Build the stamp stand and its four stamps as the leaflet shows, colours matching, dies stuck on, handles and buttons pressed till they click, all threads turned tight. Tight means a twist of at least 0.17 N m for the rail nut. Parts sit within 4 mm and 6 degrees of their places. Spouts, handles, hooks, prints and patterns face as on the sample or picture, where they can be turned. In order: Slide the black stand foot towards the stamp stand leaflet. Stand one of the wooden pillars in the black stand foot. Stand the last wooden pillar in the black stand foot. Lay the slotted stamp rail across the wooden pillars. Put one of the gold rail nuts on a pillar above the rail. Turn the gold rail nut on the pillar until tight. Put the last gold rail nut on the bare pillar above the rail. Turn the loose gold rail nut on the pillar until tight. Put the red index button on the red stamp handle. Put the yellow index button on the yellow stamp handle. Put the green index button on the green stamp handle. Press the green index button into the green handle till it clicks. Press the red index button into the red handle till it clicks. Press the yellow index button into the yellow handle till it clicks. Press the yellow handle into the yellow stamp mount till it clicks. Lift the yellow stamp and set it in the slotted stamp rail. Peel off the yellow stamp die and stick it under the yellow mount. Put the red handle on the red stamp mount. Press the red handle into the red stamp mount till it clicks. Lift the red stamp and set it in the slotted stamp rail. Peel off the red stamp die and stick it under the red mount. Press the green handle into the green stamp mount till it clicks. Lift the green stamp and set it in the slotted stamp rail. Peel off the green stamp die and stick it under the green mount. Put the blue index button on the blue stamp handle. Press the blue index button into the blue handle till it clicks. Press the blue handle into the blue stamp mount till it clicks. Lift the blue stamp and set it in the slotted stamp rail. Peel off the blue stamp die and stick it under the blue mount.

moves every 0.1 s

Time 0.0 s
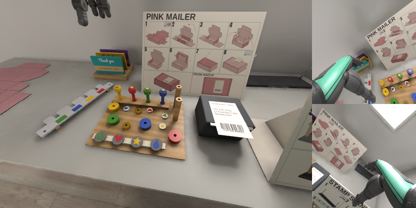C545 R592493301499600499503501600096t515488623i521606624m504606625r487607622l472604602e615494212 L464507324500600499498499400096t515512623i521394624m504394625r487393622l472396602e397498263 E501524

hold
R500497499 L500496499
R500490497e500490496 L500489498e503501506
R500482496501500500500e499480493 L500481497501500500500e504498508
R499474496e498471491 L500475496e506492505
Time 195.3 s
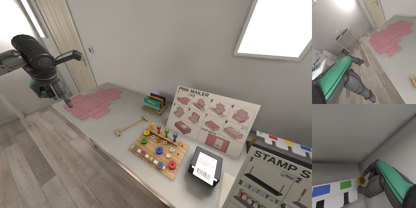C536 R690610303500600499591500542019t514523624i515570625m506544574r490540565l479540559e625540223 L400561340500600501584501445096t515512623i524394624m506393625r490460566l479461559e373533258 E509531

R501499500501460500500r500500501
R502499499501468499500
R501499500501480499500
R500499500500491500500
R500499500
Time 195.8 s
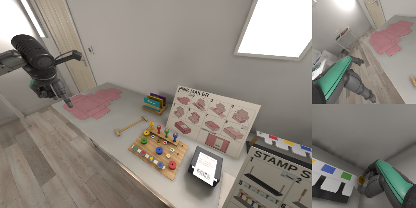C536 R690610303500600500567500574019t514523624i515570625m506544574r490540566l479540559e625540219 L400561340500600501584501445096t515512623i524394624m506393625r490460566l479461559e373533258 E509531

Rt500501500i500501500
Rt500505500i500496500
hold
Rt500505500
Rt500505500i500496500
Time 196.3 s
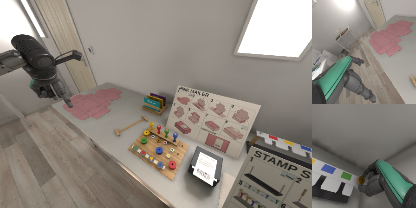C536 R690610303500600500567500574012t515528625i515567625m506544574r490540566l479540559e625540219 L400561340500600501584501445096t515512623i524394624m506393625r490460566l479461559e373533258 E509531

Ri500496500
Rt500499500i500496500
Rt501501500i500499500
Rt501508498i501494499m500500499r500501499
Rt502515496i502489497m500500497r500500497l500500498
Rt502518494i502486495
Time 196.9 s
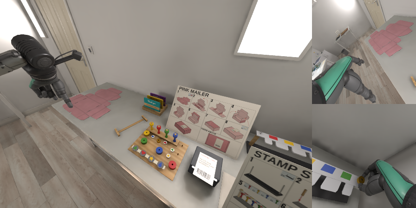C536 R690610303500600500567500574008t515530624i516563625m506544572r490540564l479540558e625540219 L400561340500600501584501445096t515512623i524394624m506393625r490460566l479461559e373533258 E509531

R499500501500504500500i502486495m500500497r500500497l500500497
R499499501500511500500i502486495m500500497r500500497
R499499501500521500500m500500497r500500497l501501498
R499500501500532501500m500500497r500500497l501501498
R500499502500540500500m500500497r500500497l500501498
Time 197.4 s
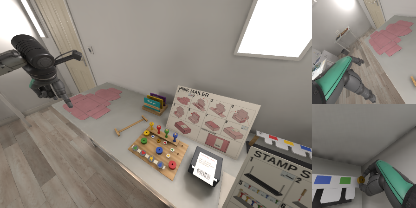C536 R690610302499600500589501546007t513531624i516563625m506544567r491540560l479541554e625540220 L400561340500600501584501445096t515512623i524394624m506393625r490460566l479461559e373533258 E509531

R500500502500545500500e498497526
R500500502500548500500t505517495i502487496m500500497r499501498l500500498
R501500502500549500500
R501501501499545500500m500501497l500501498
R501501501499536500500
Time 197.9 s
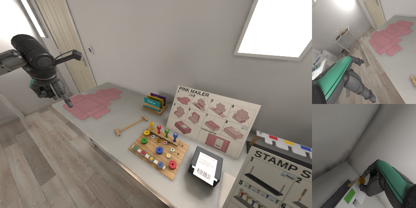C536 R690610302500600500594500467008t511530624i516562625m506545563r490541557l478541552e622540238 L400561340500600501584501445096t515512623i524394624m506393625r490460566l479461559e373533258 E509531

R501501501499525500500t508518495r500501499
hold
R502501501500504500500
Rt509518495i501488496r500502499
hold
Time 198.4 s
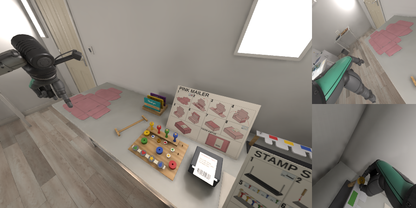C536 R690610303500600500588500453008t512530624i515562625m506545563r490542556l478542551e619542246 L400561340500600501584501445096t515512623i524394624m506393625r490460566l479461559e373533258 E509531

Rt506511497i501493498r500501500
Rt500502500i500499500r500499500
Rt499499500i500501500
Rt500499500i500501500r500499500
Rt501499500i500502500
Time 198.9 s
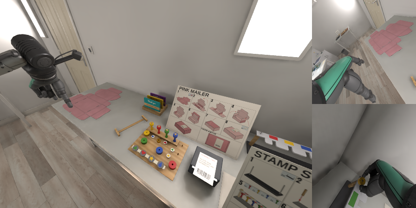C536 R690610303500600500588500453012t510527624i515563625m506545563r490542556l478542551e619542246 L400561340500600501584501445096t515512623i524394624m506393625r490460566l479461559e373533258 E509531

Rt501499500i500503500
Rt503496500i500505500m500499503r500499502l500499502
Rt505496500m500498505r500499506l501498503
Rt506497500i500503501m500498507l501498506
Rt503499500m500499507
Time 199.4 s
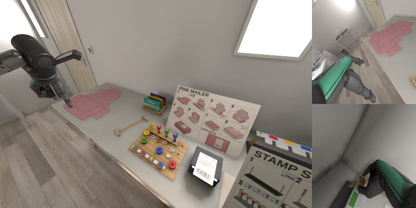C536 R690610303500600500588500453018t515523624i515569625m506543569r490540562l479540556e619542247 L400561340500600501584501445096t515512623i524394624m506393625r490460566l479461559e373533258 E509531

R500500500500498500500t502500500i500501500m500501506r500500502l500500503
R500500500500492500500t501501500r500500502l500500502
R500499500500482499500r500500502l500500502
R500499500500468499500m500500501r500500502
R500499499500457500500r500500502
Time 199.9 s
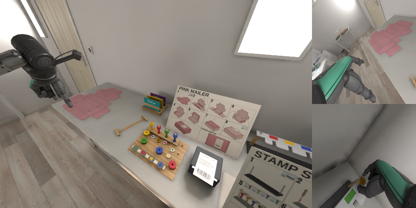C536 R690610303500600499599500485018t516523624i515570625m506543574r490540565l479540559e622541237 L400561340500600500584501445096t515512623i524394624m506393625r490460566l479461559e373533258 E509532

R500499499501452500500t499500500
R500498499501452500500
R500499500501453500500
R500499500501457499500
R501499500501465499500
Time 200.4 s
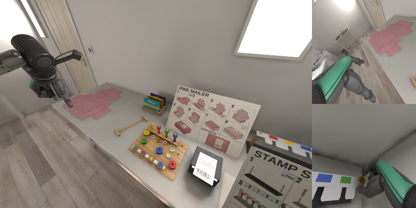C536 R690610303500600500579500562018t515523624i515570625m506543574r490540566l479540559e625540220 L400561340500600501584501445096t515512623i524394624m506393625r490460566l479461559e373533258 E509531

R501499500501475500500
R501500499500487500500
hold
hold
Rt500504500i500497500
Rt500505500i500496500
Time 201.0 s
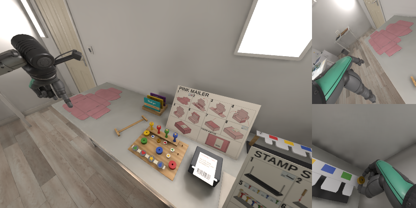C536 R690610303500600500567500574017t515524624i515569625m506543574r490540566l479540559e625540219 L400561340500600501584501445096t515512623i524394624m506393625r490460566l479461559e373533258 E509531

hold
Rt500504500i500496500
Rt500504500i500496500
Rt500499500i500496500
Rt500501500i500499500
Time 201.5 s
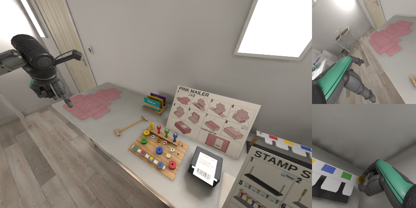C536 R690610303500600500567500574011t515528625i516564626m506543574r490540566l479540559e625540219 L400561340500600501584501445096t515512623i524394624m506393625r490460566l479461559e373533258 E509531

Rt501507498i501494498m500500499r500500499
Rt501513496i501488496m500500497r500500497l500500497
Rt501516495i502486495
R500499500500502500500m500500497r500500497l501500497
R500499500500508500500i502486496m500500497r500500497l501501498
R500499500500516500500m500500497l501501498
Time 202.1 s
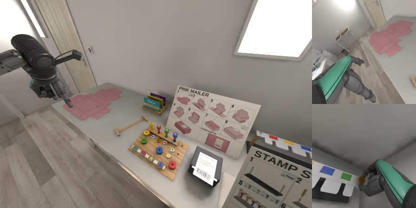C536 R690610303500600500573500568008t514530624i515563625m507544569r490540561l479540555e625540219 L400561340500600501584501445096t515512623i524394624m506393625r490460566l479461559e373533258 E509531

R499500500500527501500t502515496m500500497r500500497l500500498
R500500501500537500500e500497512
R500500501500543500500m500500497r500501497l500500498
R501500501500547500500
R501501501500548500500i502487496m500500497l500501498
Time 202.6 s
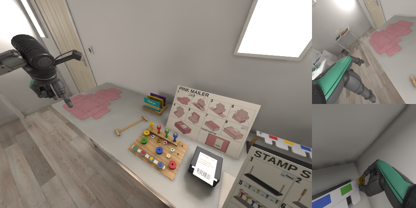C536 R690610303500600501600500504009t513529624i515561625m507544565r491541557l479540552e624540227 L400561340500600501584501445096t515512623i524394624m506393625r490460566l479461559e373533258 E509531

R501501500499547500500t504516495i502488496m500501498r499501498e490501550
R501501500499540500500
R501501500499530500500
R500501500500517501500t507517495i502489496m500501499r500501499l500501499
R501501500
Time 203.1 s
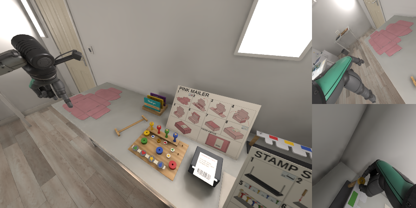C536 R690609302500600500588500453009t512529624i516561625m507545563r490542556l478542551e619541246 L400561340500600501584501445096t515512623i524394624m506393625r490460566l479461559e373533258 E509532

hold
hold
Rt506514497i501492498
Rt502505499i500497499
Rt500499500i500501500
Rt500499500i500501500
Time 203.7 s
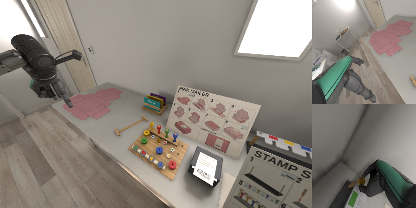C536 R690609303500600500588500452012t512527624i516562625m507545563r490543555l478542550e619541246 L400561340500600501584501445096t515512623i524394624m506393625r490460566l479461559e373533258 E509531

Rt500499500i500502500
Rt501499500i500502500
Rt501497500i500504500
hold
hold
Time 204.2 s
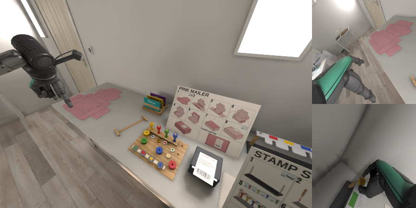C536 R690610303500600500588500453018t512523624i516566625m507545563r490543555l478542550e619541246 L400561340500600501584501445096t515512623i524394624m506393625r490460566l479461559e373533258 E509531

Rt501499500i500502501m500499505r500498503l500498504
Rt502500500i500502501m500498507r500498506l501497504
R499500500500494500500i500502500m500498507r500499504l501498505
R500499500500487500500m500500505r500500502l501499504
R500499500500473499500t501500500r500500502l500500502
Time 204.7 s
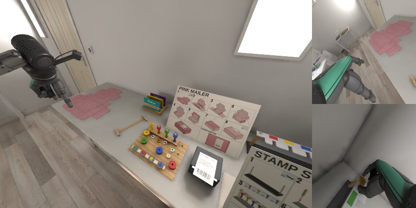C536 R690610303500600500594500465018t514523624i516569625m507544571r490541561l479539557e620541243 L400561340500600501584501445096t515512623i524394624m506393625r490460566l479461559e373533258 E509531

R500499500500461499500l500500502
R500499499500454500500m499500502r500500504
R500498499501452500500i499501500r500500502l500500502
R500499500501452500500r500500502
R500499500501454500500m500500501r500500502l501500501
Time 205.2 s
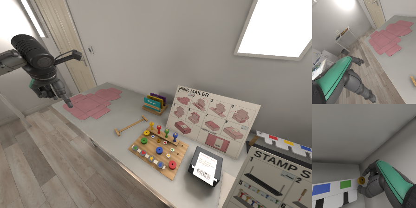C536 R690610303500600499589501545019t515523624i515570625m506544573r490540564l478539559e625540223 L400561340500600501584501445096t515512623i524394624m506393625r490460566l479461559e373533258 E509531

R500499500501462499500
R501499499501471499500
R501499499500482500500
hold
hold
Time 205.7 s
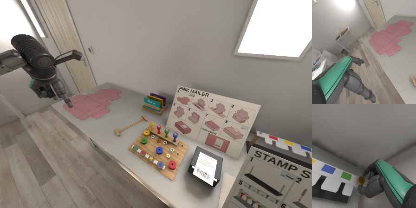C536 R690610303500600500567500574019t515523624i515570625m506544574r490540566l479539559e625540219 L400561340500600501584501445096t515512623i524394624m506393625r490460566l479461559e373533258 E509531

Rt500502500
Rt500505500i500496500
hold
Rt500504500i500496500
R500500500t500504500i500496500
Rt500504500i500496500
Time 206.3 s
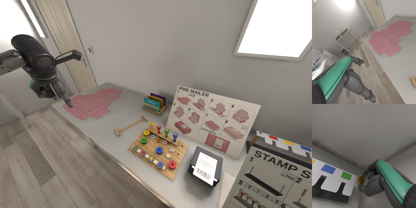C536 R690610303500600500567500574011t515528624i515566625m506544574r490540566l479539559e625540219 L400561340500600501584501445096t515512623i524394624m506393625r490460566l479461559e373533258 E509531

Rt500499500i500496500
Rt500502499i500498499
Rt501509498i501493498m500500499r500500499l500500499
Rt502515496i502488496m500500497r500500497l500500497
Rt502517495i502486496
R500500500501505500500m500500497r500500497l501500497
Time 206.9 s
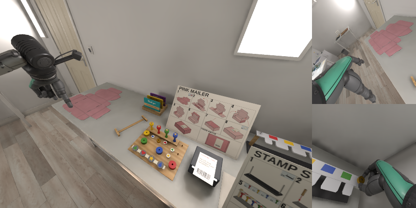C536 R690610303500600500568500573008t515531624i515563625m506544571r490540563l479539557e625540219 L400561340500600501584501445096t515512623i524394624m506393625r490460566l479461559e373533258 E509531

R499500501500512500500m500500497r500500497
R499500501500523500500m500500497l501501498
R499500501500534500500m500500497r500500497l500500498
R500500501500542500500e500496518
R501500501500546500500t504515496m500500497r500501497l500500498
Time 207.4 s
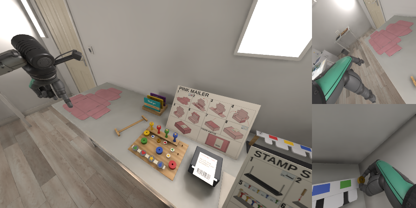C536 R690610303500600500596500528008t513531624i515563625m506544567r490540559l479539554e625540222 L400561340500600501584501445096t515512623i524394624m506393625r490460566l479461559e373533258 E509531

R501500502500547500500
R501501501499548500500m500500497
R501502501499543500500t506516495m500501498r499501498l500501499
R501502501499535500500
R501501501499523501500
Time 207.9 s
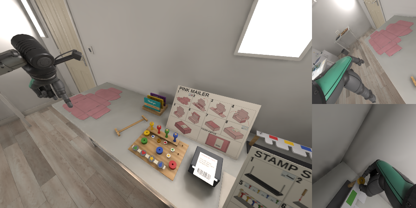C536 R690609302500600500590500457009t512529624i515562625m506545563r490542556l478541552e621541243 L400561340500600501584501445096t515512623i524394624m506393625r490460566l479461559e374533258 E509531

Rt507517495i501489496m500500499r500502499l500501499
R502502501500503500500
hold
hold
Rt504509498i501495498
Rt499500500i500499500
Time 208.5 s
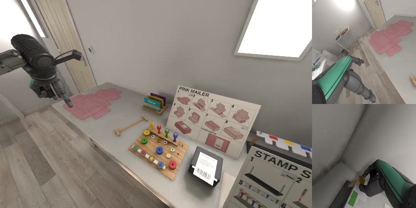C536 R690609303500600500588500452010t512529624i515562624m506545563r490543556l478542551e619542247 L400561340500600501584501445096t515512623i524394624m506393625r490460566l479461559e373533258 E509531

Rt500499500i500501500
Rt501499500i500501500
Rt502499500i500502500
R500500500t502498500i500503500
Rt502497500i500503500
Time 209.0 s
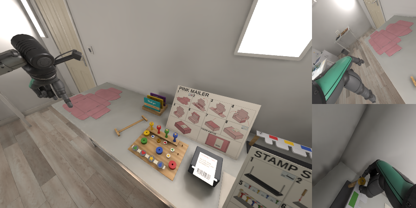C536 R690610303500600500588500452015t511525624i515565625m506545563r490543556l478542551e619542247 L400561340500600501584501445096t515512623i524394624m506393625r490460566l479461559e373533258 E509531

hold
hold
hold
R500500500500496500500
R500500500500490500500
R500499500500479500500
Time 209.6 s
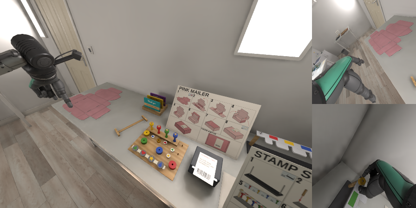C536 R690610303500600500591500458017t512523624i515566625m506545563r490543556l478542551e620541244 L400561340500600501584501445096t515512623i524394624m506393625r490460566l479461559e373533258 E509531

R500499500500465500500
R500498499501456500500i500501500m500499502r500499502l500499501
R500499499501453499500t502500500i500502500m500499506r500498505l500499504
R500499499501452499500i500503501m500500507r500499504l501498504
R499499500500453500500t502500500m500500506r500498506l500500504
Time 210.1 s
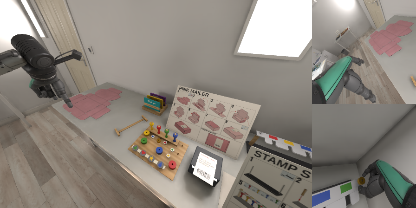C536 R690610303500600500595500531018t513523624i515569625m506544568r490542560l478540554e625540224 L400561340500600501584501445096t515512623i524394624m506393625r490460566l479461559e373533258 E509531

R500499500500458500500m500500502r500499505l500500502
R501499500501467499500t501500500m500500502r500499504l500500502
R501499499501478500500m500500502r500500502
R501499499501489500500r500500502l500500502
Rm500500502
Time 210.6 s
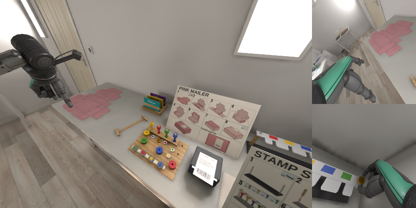C536 R690610303500600500567500574018t515523624i515570626m507544572r490540565l478540557e625540219 L400561340500600501584501445096t515512623i524394624m506393625r490460566l479461559e373533258 E509531

Rm500500502
Rt500505500i499495500l501499502
hold
Ri500494500
Rt500504500i501494500
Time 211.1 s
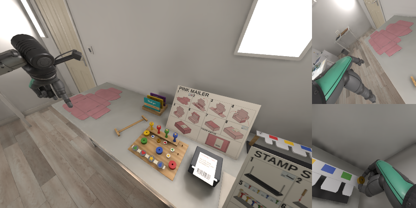C536 R690610303500600500567500574012t515528624i515565626m507543574r490540566l479539560e625540219 L400561340500600501584501445096t515512623i524394624m506393625r490460566l479461559e373533258 E509531

Ri501494500
Rt500501500i500497499
Rt501506498i501491497m500500499r500500499l500500499
Rt501513496i502486495m500500497r500500497l501500497
R500500500500503500500t502515495i503484494
R499499500500509500500t502515496i503484495m500500497r500500497l501501497
